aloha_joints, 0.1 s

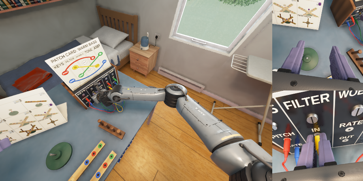R joints 71 18 -85 78 -26 -40 -84, 706 32 110, 77 29 -57, 36 -93 0, 11. L joints 137 77 -103 133 -81 0 -39, 458 328 355, 64 -8 -77, -12 -99 1, 50. Torso joints 684. Base. Camera 223 -36 688, 51 -29 -81, -49 -87 0
[2.395, 1.336, -1.802, 2.322, -1.408, -0.004, -0.680, 0.53, 1.238, 0.311, -1.486, 1.358, -0.446, -0.706, -1.466, 0.12, 0.684, 0.000, 0.000, 0.000]

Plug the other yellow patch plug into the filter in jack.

[2.395, 1.334, -1.801, 2.314, -1.407, -0.005, -0.687, 0.53, 1.249, 0.279, -1.487, 1.292, -0.428, -0.677, -1.484, 0.00, 0.684, 0.000, 0.000, 0.000]
